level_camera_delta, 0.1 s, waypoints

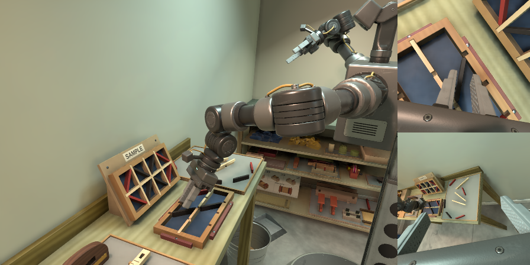R 431 58 1300, -80 58 -19, 9 42 90, 110. L -29 459 711, -48 86 -17, -34 0 94, 22. Camera 509, 1 32 95, 100 -2 0

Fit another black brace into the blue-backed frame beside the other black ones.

R501500501 L529484563500523498500
